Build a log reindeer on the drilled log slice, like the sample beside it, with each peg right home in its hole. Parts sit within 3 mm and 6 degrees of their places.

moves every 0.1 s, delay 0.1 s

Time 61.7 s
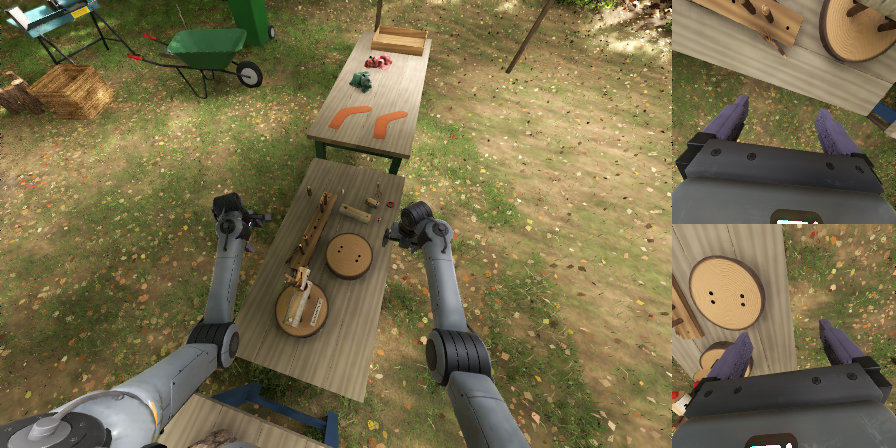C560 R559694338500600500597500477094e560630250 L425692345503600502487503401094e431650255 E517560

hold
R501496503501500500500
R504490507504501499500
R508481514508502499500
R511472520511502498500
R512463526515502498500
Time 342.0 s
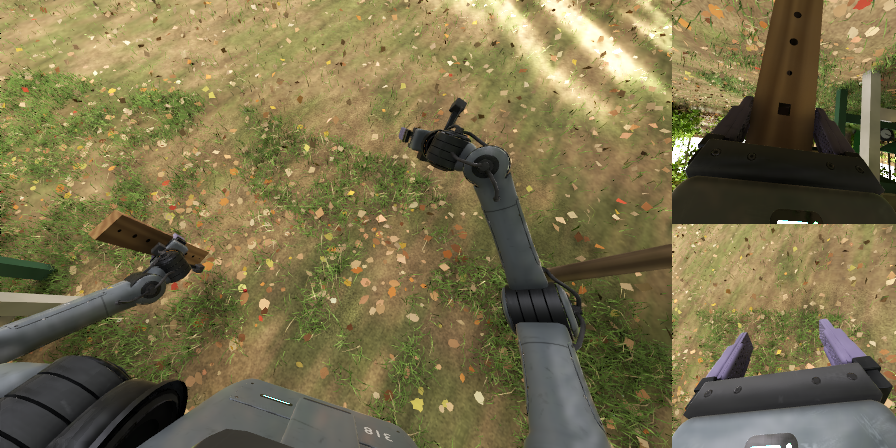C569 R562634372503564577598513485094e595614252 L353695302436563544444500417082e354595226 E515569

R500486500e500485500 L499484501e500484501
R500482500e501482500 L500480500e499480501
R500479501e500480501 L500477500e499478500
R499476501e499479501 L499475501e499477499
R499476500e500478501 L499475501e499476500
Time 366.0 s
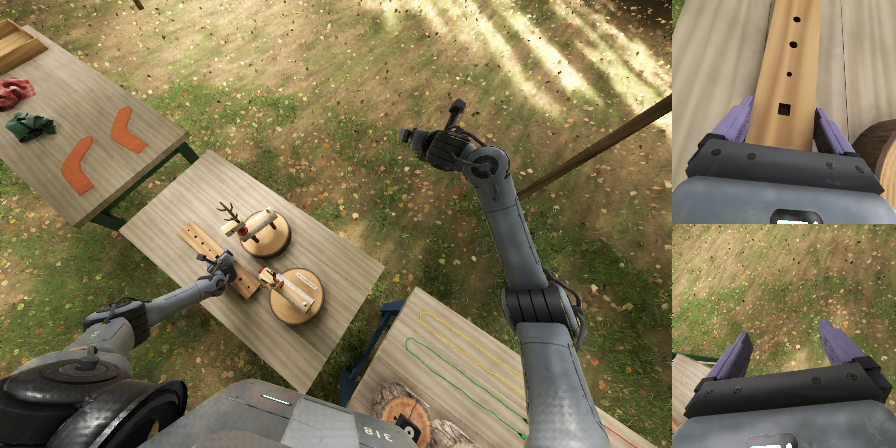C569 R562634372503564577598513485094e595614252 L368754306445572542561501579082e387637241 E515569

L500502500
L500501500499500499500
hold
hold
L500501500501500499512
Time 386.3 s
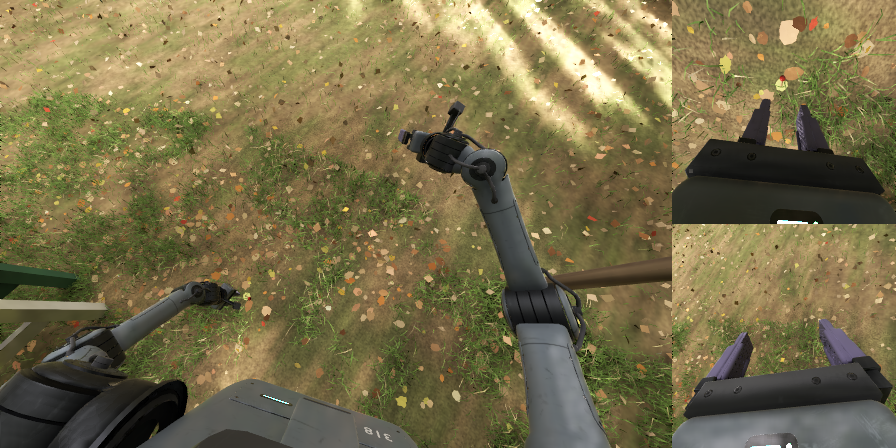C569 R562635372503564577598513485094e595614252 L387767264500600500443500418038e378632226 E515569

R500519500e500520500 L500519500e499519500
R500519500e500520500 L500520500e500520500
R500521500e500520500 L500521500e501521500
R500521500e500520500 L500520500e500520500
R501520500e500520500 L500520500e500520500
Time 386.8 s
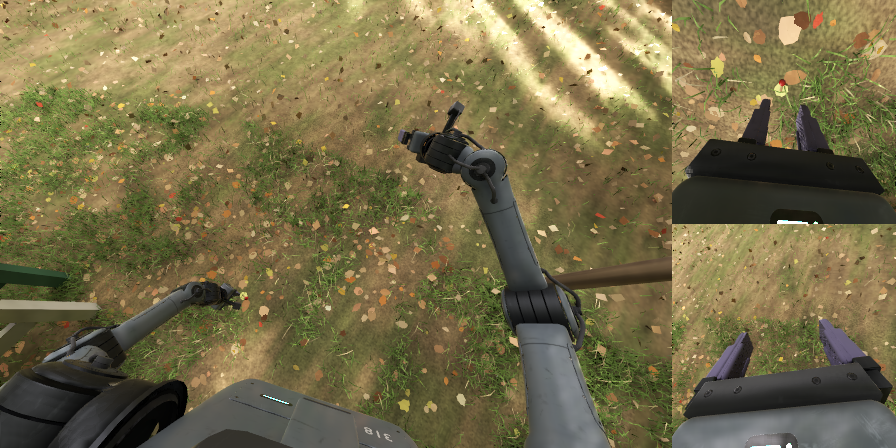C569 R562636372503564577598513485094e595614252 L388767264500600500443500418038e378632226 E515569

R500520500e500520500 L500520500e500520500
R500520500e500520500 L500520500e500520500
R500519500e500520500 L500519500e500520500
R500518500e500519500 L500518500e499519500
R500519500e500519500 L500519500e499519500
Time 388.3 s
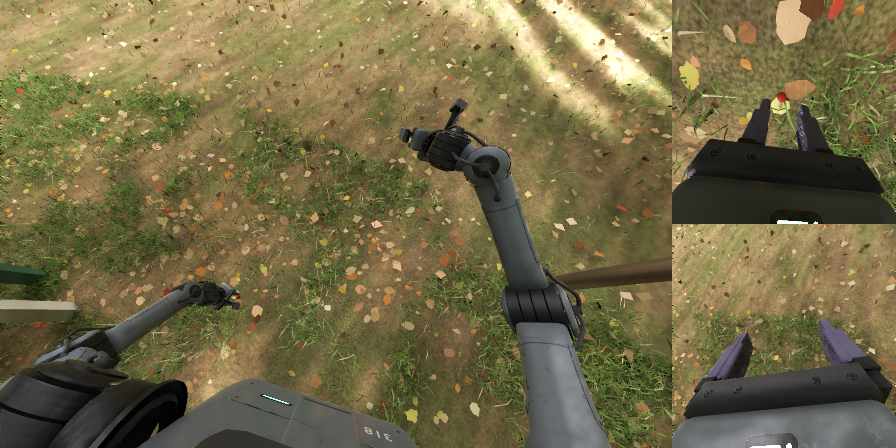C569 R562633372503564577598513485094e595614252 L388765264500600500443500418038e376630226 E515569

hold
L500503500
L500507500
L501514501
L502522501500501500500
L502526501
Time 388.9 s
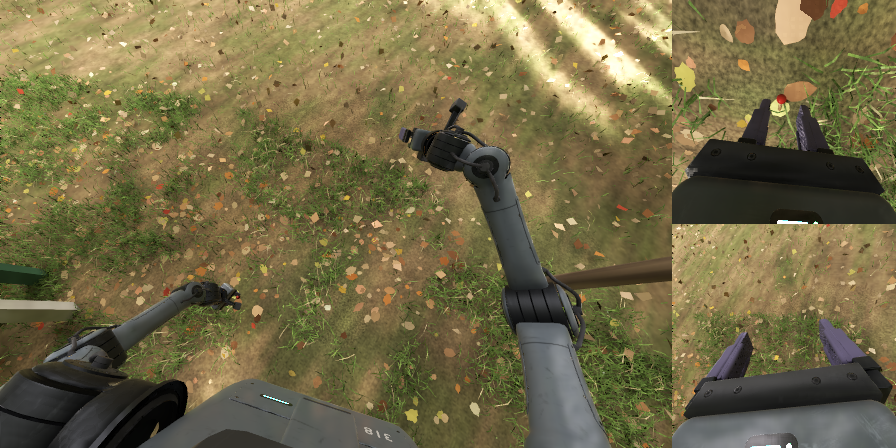C569 R562634372503564577598513485094e595614252 L388770264500600500443500418038e382635228 E515569

L501526501
L500522501500500501500
L500516500
L500510500
L499506500
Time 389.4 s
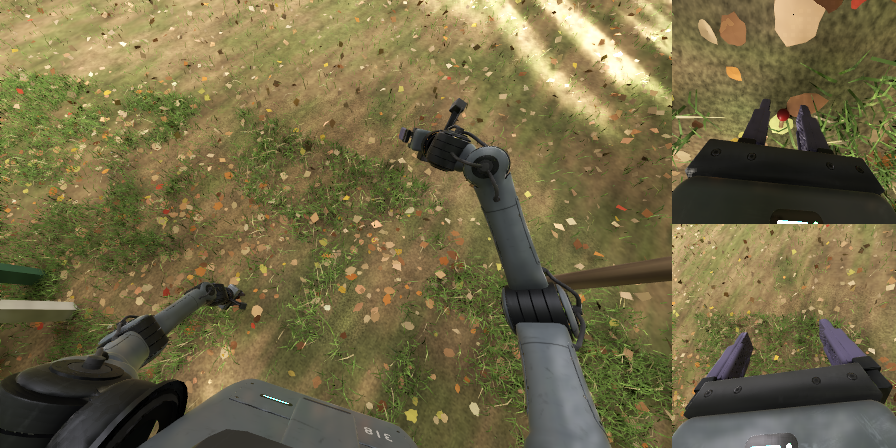C569 R562634372503564577598513485094e595614252 L388781264500600500442500418038e394643234 E515569

L499504499
L500502500500501500500
hold
hold
hold
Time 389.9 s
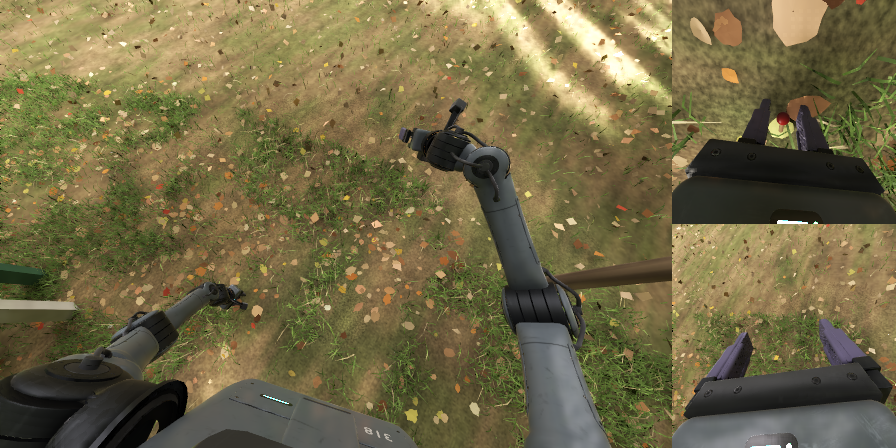C569 R562634372503564577598513485094e595614252 L388783264500600500441500419038e396643236 E515569

hold
hold
L499500499
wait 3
L500500499500500500462
hold
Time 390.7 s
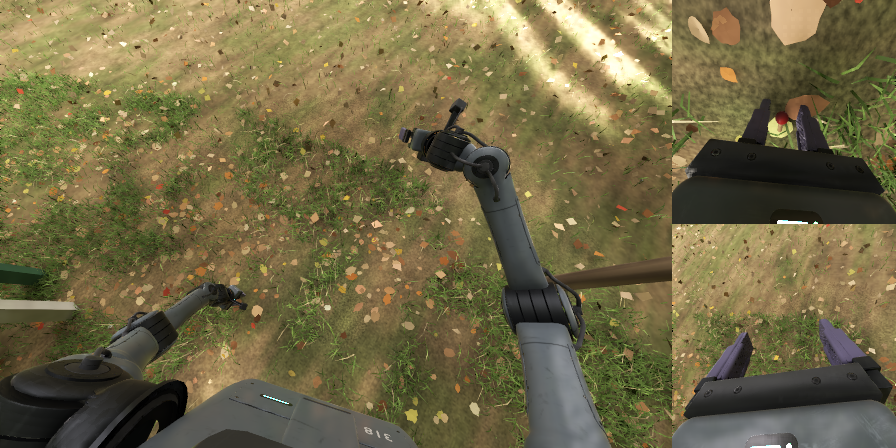C569 R562634372503564577598513485094e595614252 L388783264500600500442500419038e396643235 E515569

hold
hold
hold
hold
hold
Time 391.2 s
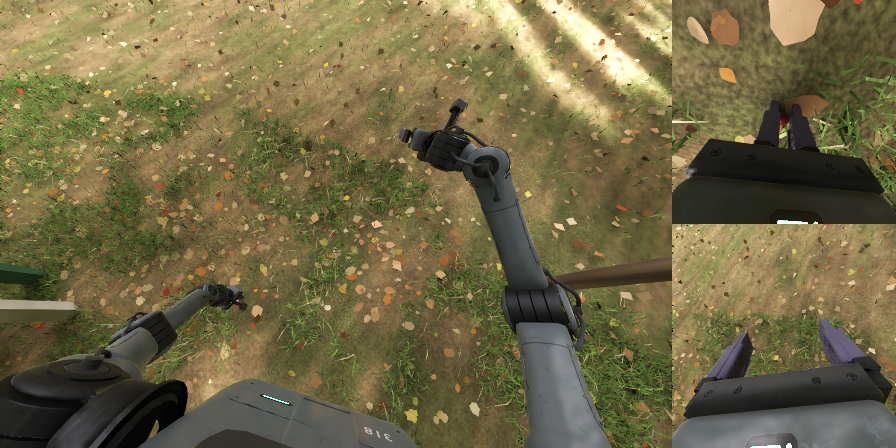C569 R562634372503564577598513485094e595614252 L388783264499600500442500419017e396643235 E515569

hold
L500498500
L500495500
L500490500
L499481501
L497472501
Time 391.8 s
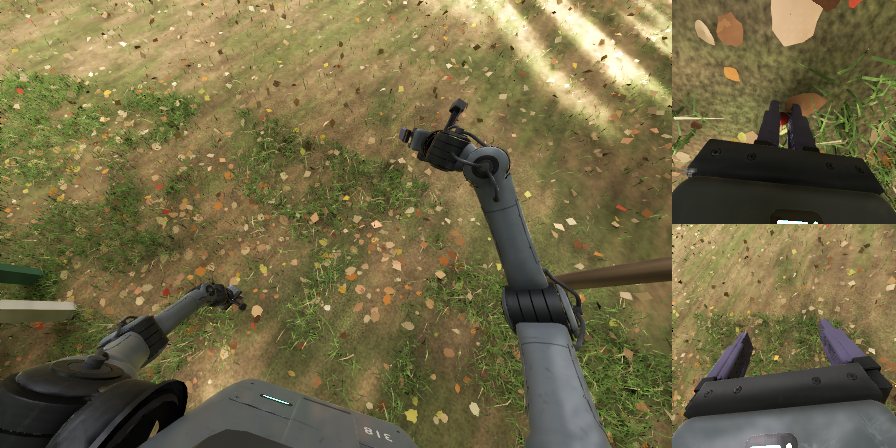C569 R562634372503564577598513485094e595614252 L388778264499600500442499419017e389640231 E515569

L496465501e464474487
L497466502
L499475502
L501485501
L502494500
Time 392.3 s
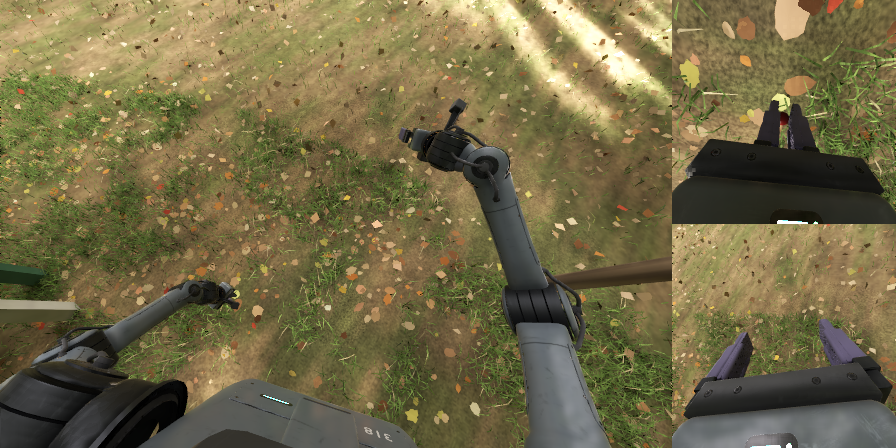C569 R562634372503564577598513485094e595614252 L387763264499600500442499419017e375629226 E515569

hold
hold
hold
hold
hold
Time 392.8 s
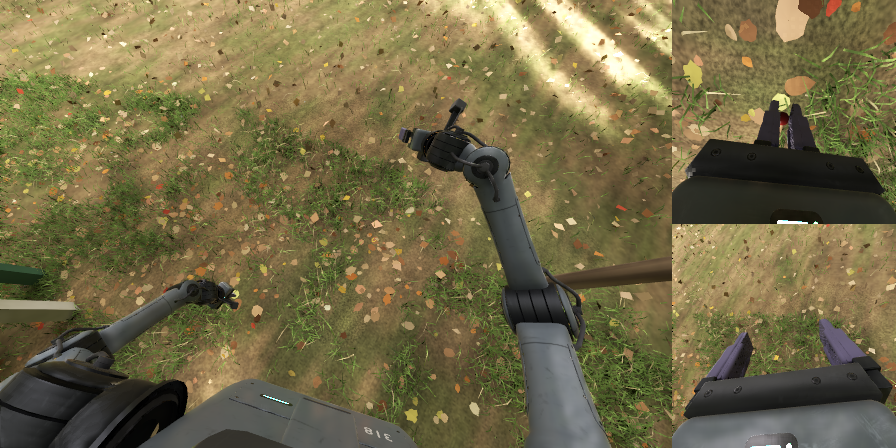C569 R562634372503564577598513485094e595614252 L387763264499600500442499419017e375629226 E515569

L501501501
hold
L500500500
hold
hold
L499496502501502501500
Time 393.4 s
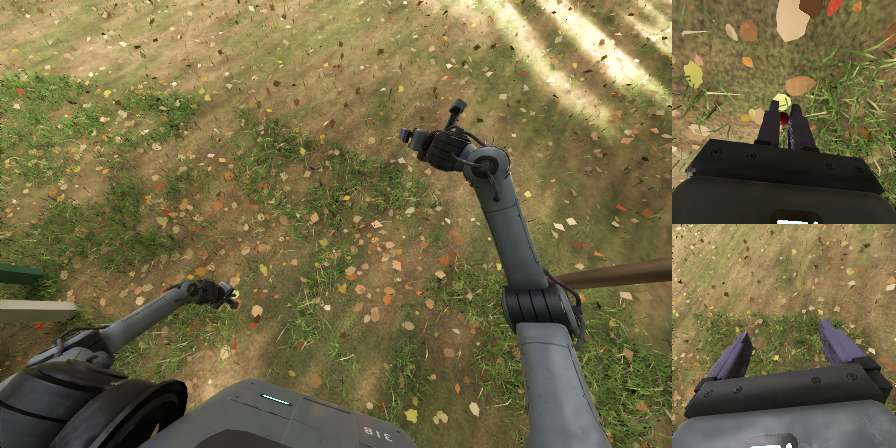C569 R562634372503564577598513485094e595614252 L387763264500600500442500419017e375629226 E515569

L499490505501505502500
L497483509501510503500
L495476512502514505500
L495472513502516506500
L495471514502517506500
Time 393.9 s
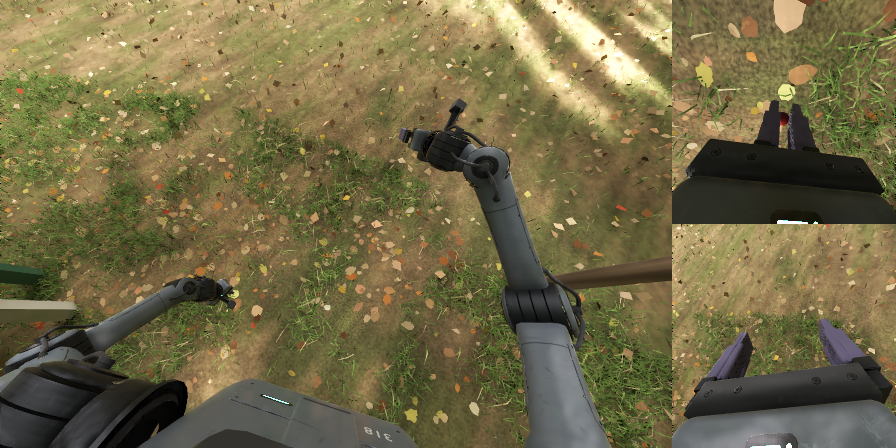C569 R562634372503564577598513485094e595614252 L385754269493600503429498430017e368621227 E515569

L495471515502517505500
L496470515502517505500
L496470515503517506500
L496471515503517506500e487474514
L496471515502517506500
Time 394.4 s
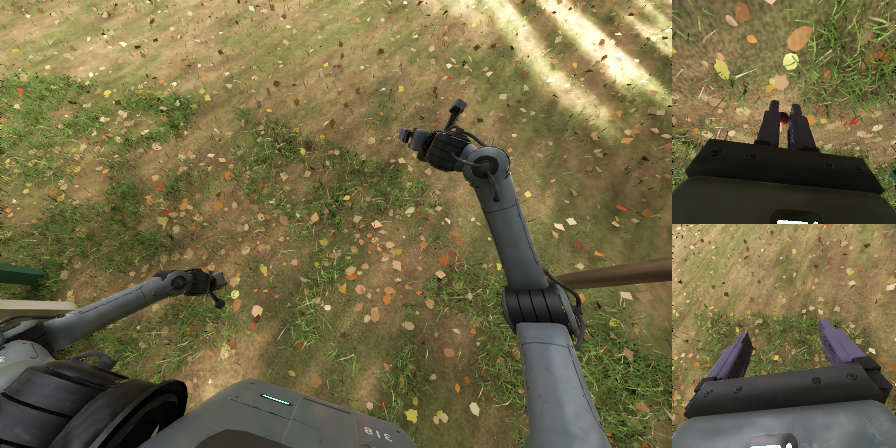C569 R562634372503564577598513485094e595614252 L383737277485598512410491457017e360607233 E515569

L495470515502517506500
L496470515503517506500
L496471515503517506500
L496471515502517506500
L496470515502517506500
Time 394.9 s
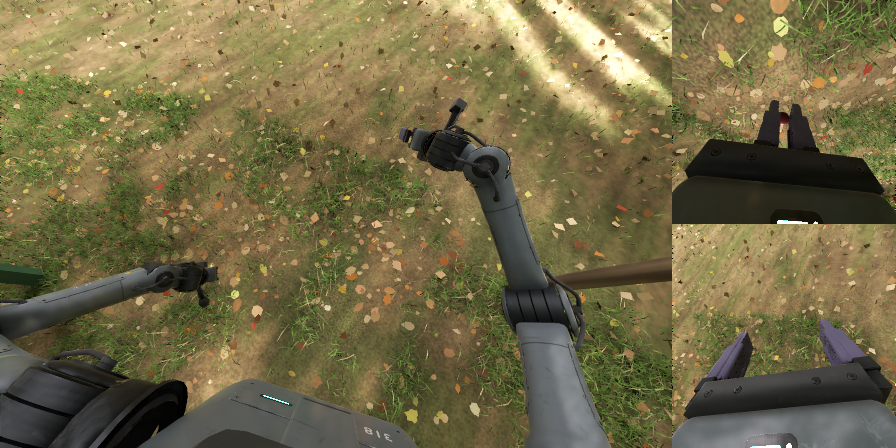C569 R562633372503564577598513485094e595614252 L380721285479595522403481487017e355592240 E515569

L497470516503517505500
L497470516503517505500
L496470515502517506500
L497470515502517506500
L497470516503517506500
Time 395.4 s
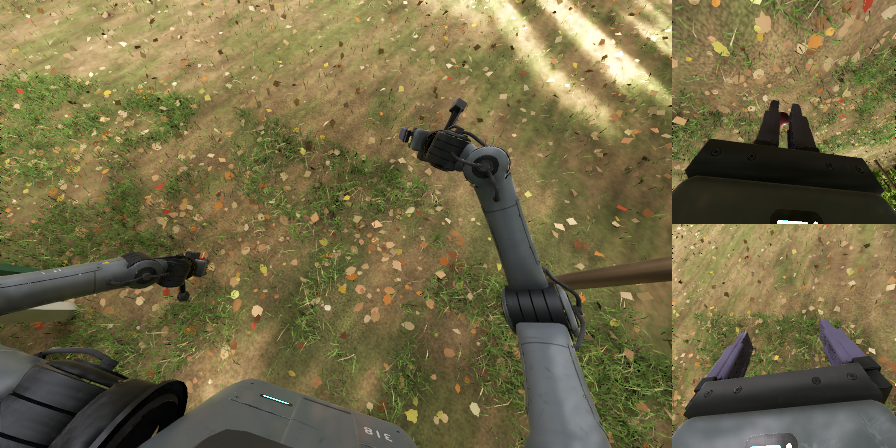C569 R562633372503564577598513485094e595614252 L378704294478592533406471518017e354574249 E515569

L497470516503517506500
L497470515503517506500
L497470515502518506500
L498470515502518506500
L498470515503517505500
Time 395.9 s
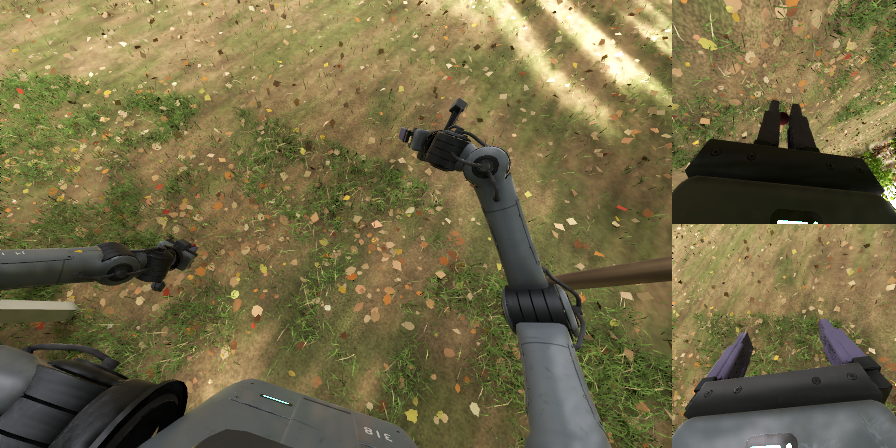C569 R562633372503564577598513485094e595614252 L377687302481587545421459546017e359554257 E515569

L498472515503516505500
L498474513502515505500
L498480509502511504500
L499487506502507502500
L499495503
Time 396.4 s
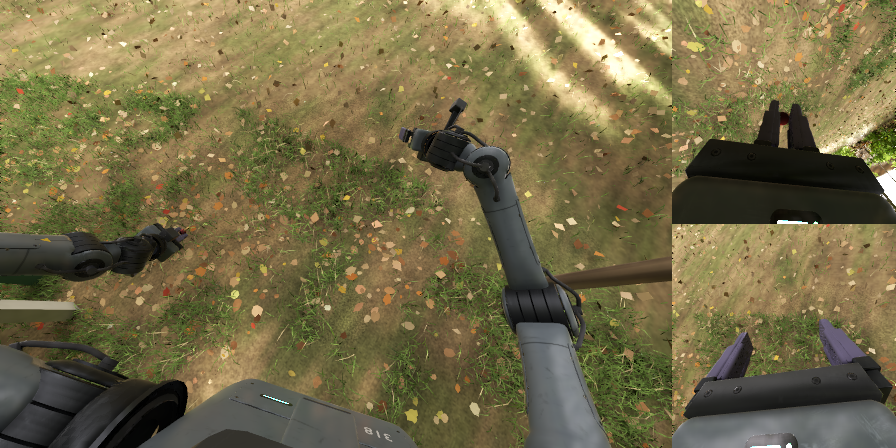C569 R562633372503564577598513485094e595614252 L376673308486584553440450563017e364540261 E515569

L500499501
L500500500500500501500
hold
hold
hold
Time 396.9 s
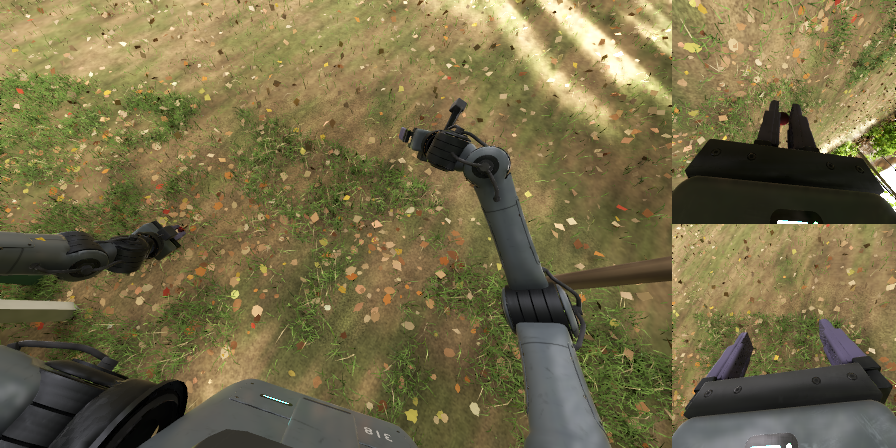C569 R562633372503564577598513485094e595614252 L376672309486583554441450563017e365540261 E515569

R500498500 L500499500
R500495500e500495500 L500496500e502494503
R500492500e500491500 L500492500e502490503
R500489500e500488499 L500489501e500488501
R500487500e500485500 L500486501e499486500
R500483500e500482500 L500483500e500482500
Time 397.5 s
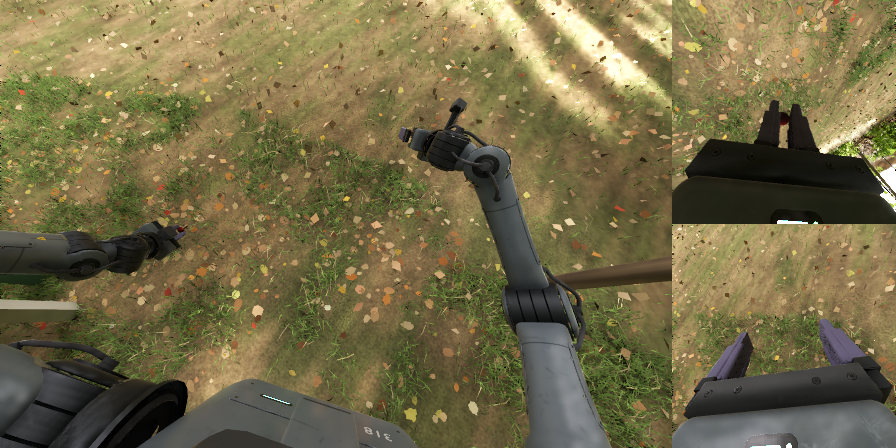C569 R562633372503564577598513485094e595613252 L376673309486583553441450563017e365539262 E515569

R500480500e500480500 L500480500e500479500
R500477500e500479501 L500477500e501477499
R500475500e499479502 L500475500e503474499
R500478500e499481501 L500478500e502477500
R500481500e500481500 L500481500e500480500
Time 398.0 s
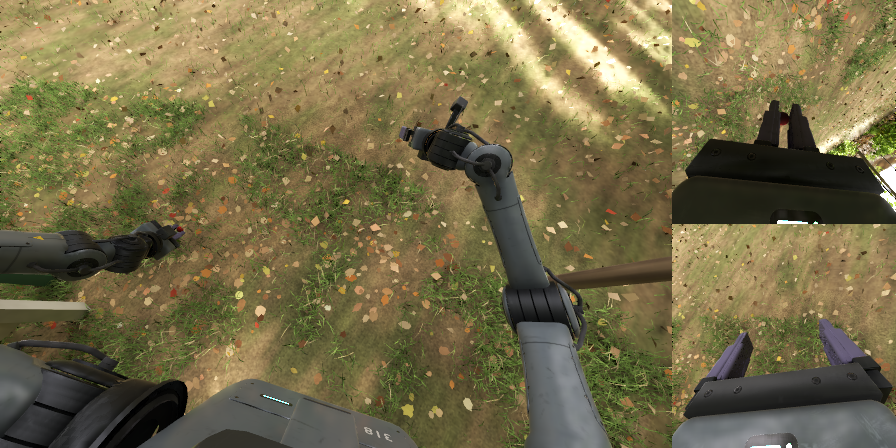C569 R562632372503564577598513485094e595612253 L376671309486583554441449563017e366537262 E515569

R500482500e500481500 L500482500e499482500
R500481500e500480500 L500482499e500481500
R500480500e500480500 L500481499e500480500
R500480500e500480500 L500480500e500479500
R500481500e500480500 L500480501e500480500
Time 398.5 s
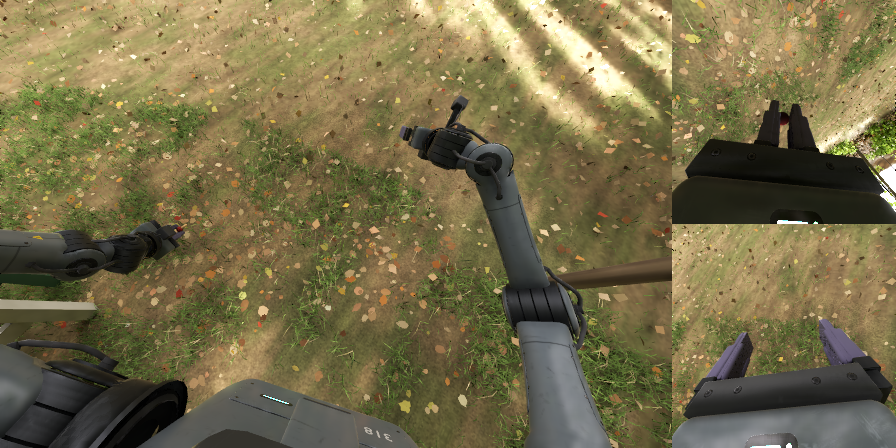C569 R562632372503564577598513485094e595612253 L376671309486583553441450563017e366537262 E515569

R500480500e500480500 L500480500e500480500
R500480500e500480500 L500481500e500480500
R500481500e500481500 L500481500e499481500
R500480500e499481500 L500480500e500480499
R500480500e500480500 L500480500e500479500
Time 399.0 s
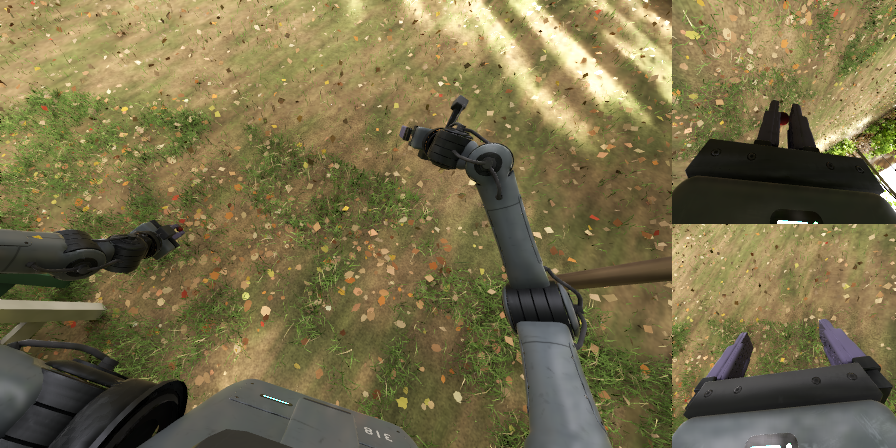C569 R562632372503564577598513485094e595612253 L376671309486583553441450563017e366537262 E515569

R500481500e500480500 L500481500e500480500
R500481500e500480500 L500481500e500480500
R500481500e500480500 L500480500e500480500
R500480500e500480500 L500480500e500480500
R500481500e500481500 L500481500e499481499
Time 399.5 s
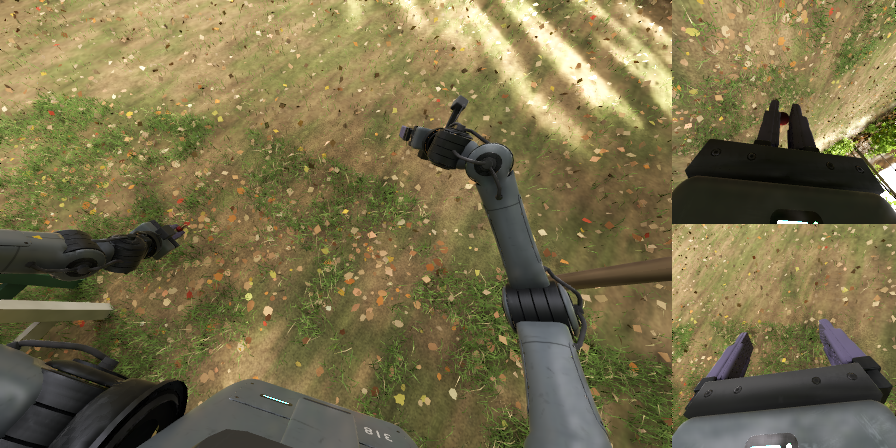C569 R562632372503564577598513485094e595612253 L376671309486583553441450563017e366537262 E515569

R500481500e500481500 L500481500e500481500
R500481500e500481500 L500481500e500480500
R500480500e500481500 L500481500e500480500
R500480500e500481500 L500481500e500481500
R500481500e500481500 L500481500e500481500
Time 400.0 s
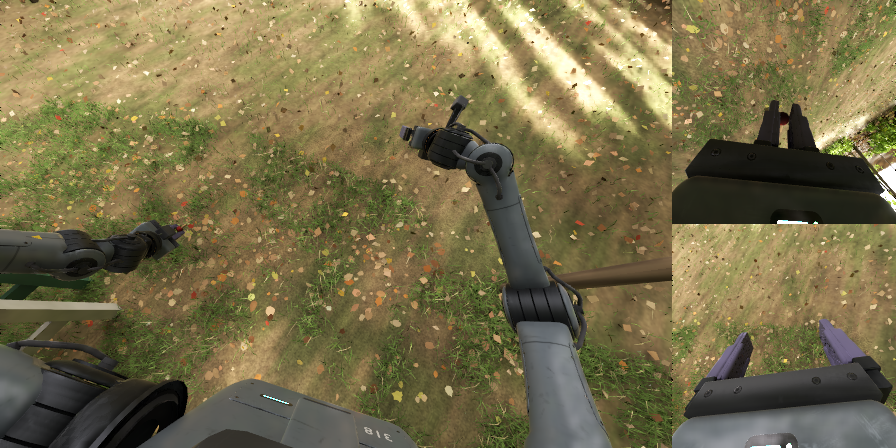C569 R562632372503564577598513485094e595612253 L376671309486583553441450563017e366537262 E515569

R500482500e500481500 L500481500e500481500
R500482500e500481500 L500481500e500481500
R500482500e500481500 L500482500e499482500
R500480500e500481500 L500481500e500481500
R500481500e500481500 L500481500e500481500
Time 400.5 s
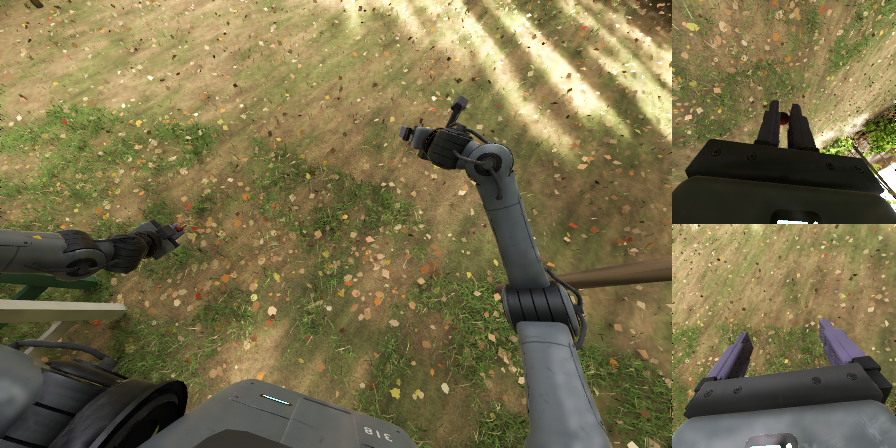C569 R562632372503564577598513485094e595612253 L376671309486583553441450563017e366537262 E515569

R500481500e500481500 L500481500e500480500
R500481500e500481500 L500481500e500480500
R500481500e500481500 L500481500e500480500
R500481500e500481500 L500481500e500481500
R500482500e500481500 L500482500e499482500
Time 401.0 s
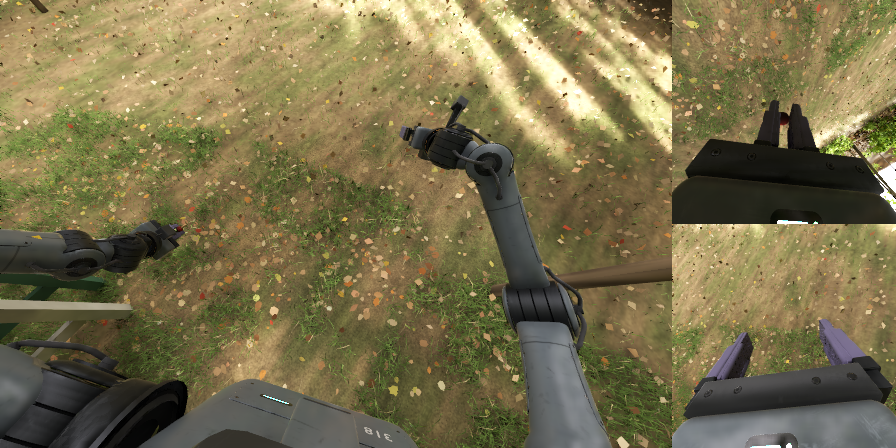C569 R562632372503564577598513485094e595612253 L376671309486583553441450563017e366537262 E515569

R500480500e500480500 L500481500e500480500
R500481500e500481500 L500481500e500480500
R500481500e500481500 L500481500e500481499
R500482500e500481500 L500481500e500481499
R500482500e500481500 L500482500e500482500
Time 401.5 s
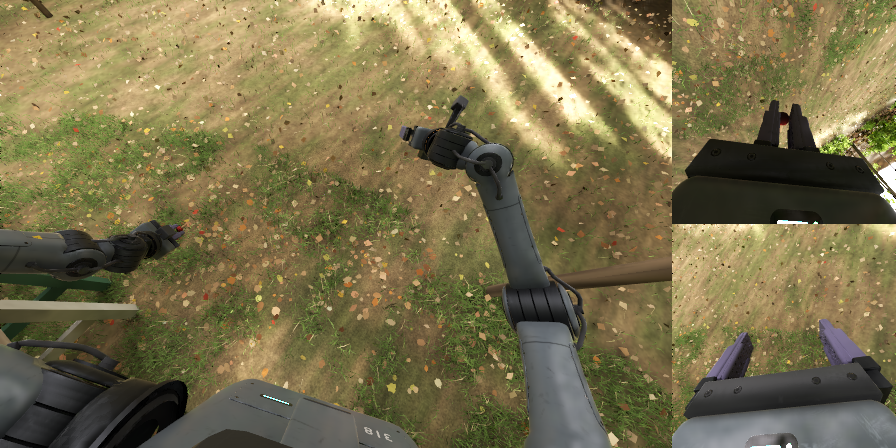C569 R562632372503564577598513485094e595612253 L376671309486583553441450563016e366537262 E515569

R500483500e500482499 L500484500e499483500
R500485500e500483498 L500486500e498486500
R500489500e500485498 L500488500e497489500
R500493500e500490499 L500492500e498492499
R500496500e500495500 L500495500
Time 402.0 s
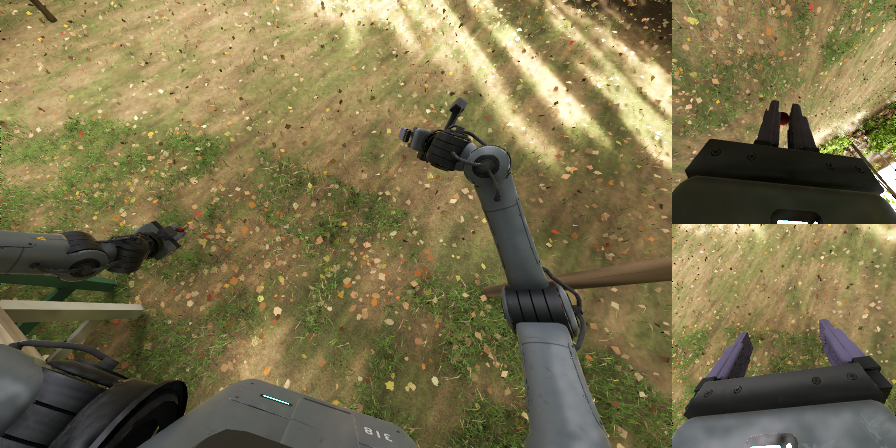C569 R562634372503564577598513485094e595614252 L376673309486583553441450563016e365540262 E515569

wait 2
R500499500
hold
R500499500
R500499500 L500499500
R500497500 L500497500
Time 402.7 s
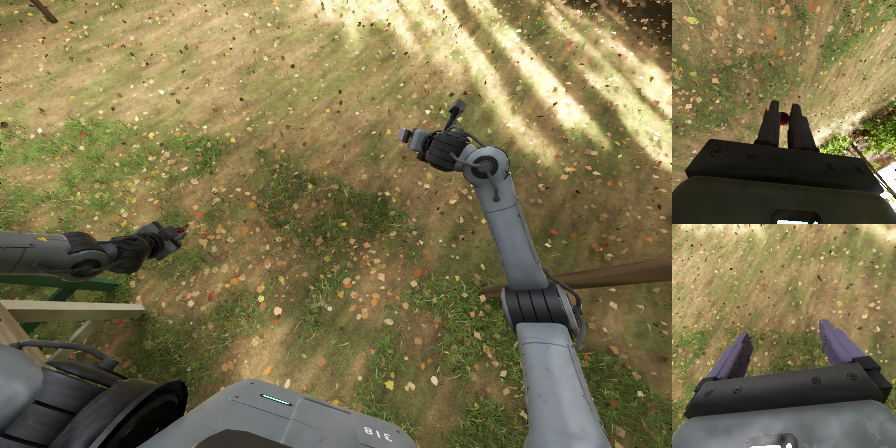C569 R562634372503564577598513485094e595614252 L376673309486583553441450563016e365540262 E515569

R500494500e500494500 L500494500e501493500
R500490500e500489500 L500490501e500490500
R500486500e500485500 L500486501e499486500
R500484500e500483500 L500484500e500483500
R500480500e500481500 L500480500e501480500
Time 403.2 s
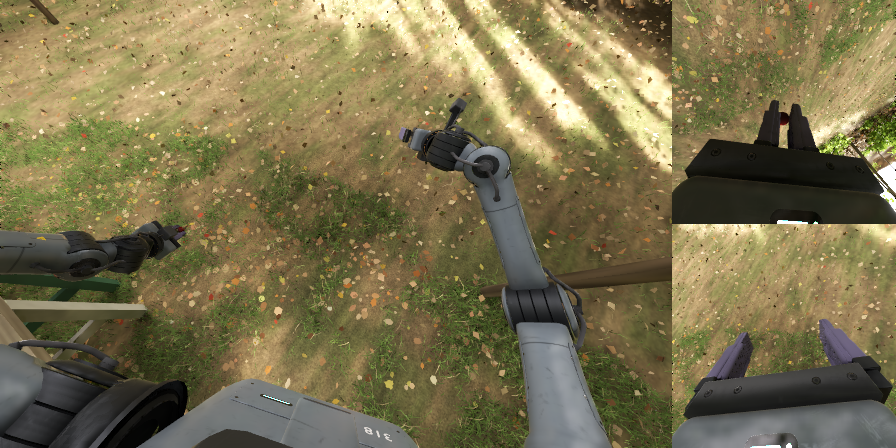C569 R562633372503564577598513485094e595613252 L376672309486583553441450563016e365539262 E515569

R500477500e499480501 L500477500e502476500
R500475500e499479501 L500476500e502475500
R500477500e500479501 L500478500e501477500
R500480500e500480500 L500480499e500480500
R500480500e500480500 L500479499e500479500
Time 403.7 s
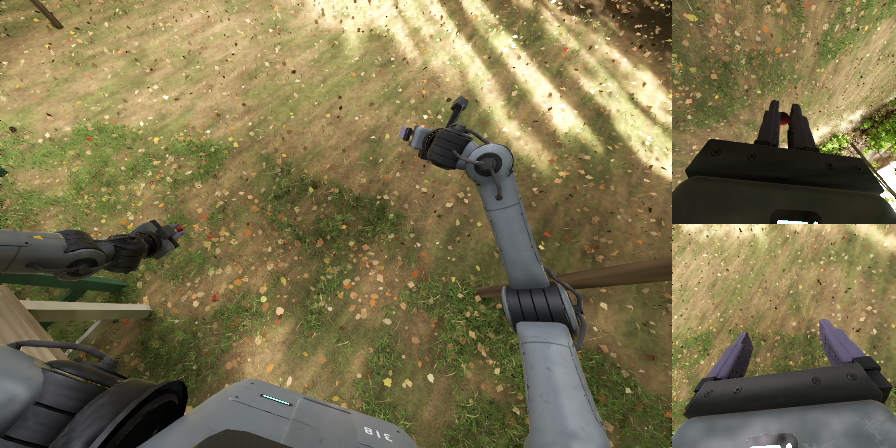C569 R562632372503564577598513485094e595612253 L376671309486583553441450563016e366537262 E515569

R500479500e500479500 L500479500e500479500
R500479500e500479500 L500480500e500479500
R500481500e500480500 L500481500e499481500
R500480500e500480500 L500480500e500480500
R500481500e500480500 L500480500e500480500
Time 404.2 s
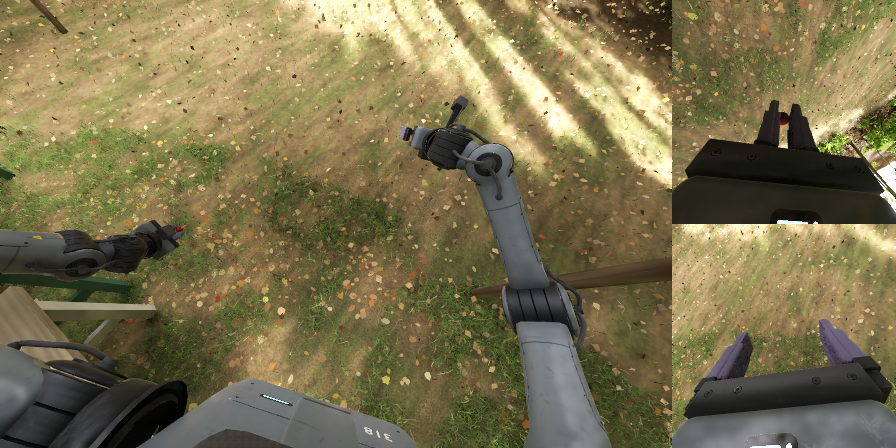C569 R562632372503564577598513485094e595612253 L376671309486583553441450563016e366537262 E515569

R500479500e500479500 L500479500e500479500
R500480500e500479500 L500480500e499480500
R500479500e500479500 L500479500e500479500
R500480500e500480500 L500480500e500480500
R500480500e500480500 L500480500e500480500
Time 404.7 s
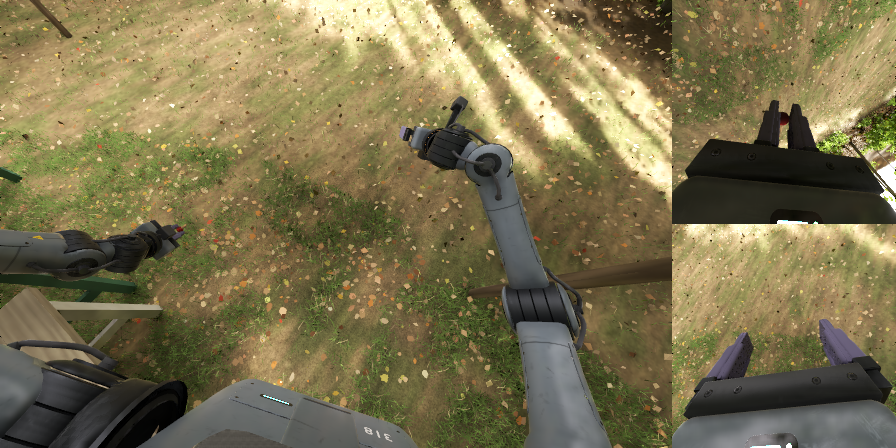C569 R562632372503564577598513485094e595612253 L376671309486583553441450563016e366537262 E515569

R500479500e500480500 L500479500e500479500
R500479500e500479500 L500479500e500479500
R500479500e500479500 L500479500e500479500
R500480500e500479500 L500480500e500480500
R500479500e500479500 L500479500e500479500
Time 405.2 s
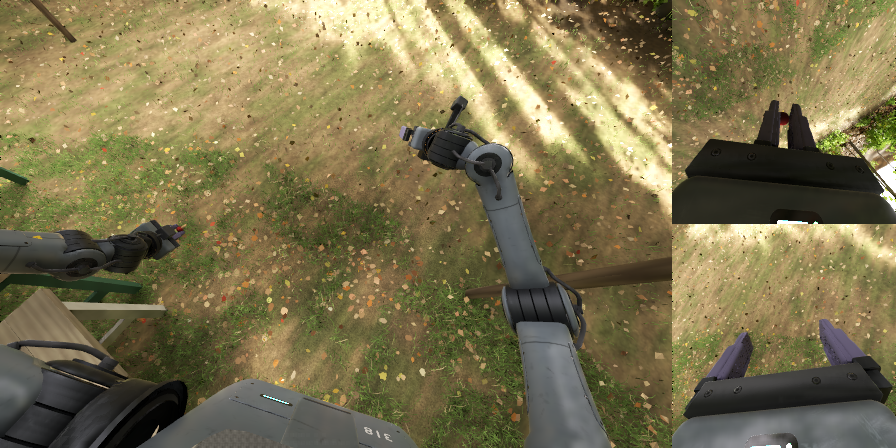C569 R562632372503564577598513485094e595612253 L376671309486583553441450563016e366537262 E515569

R500479500e500479500 L500479500e500479500
R500478500e500479500 L500479500e500478500
R500480500e500480500 L500481500e499480500
R500481500e500480500 L500481500e499481500
R500480500e500479500 L500479500e500479500
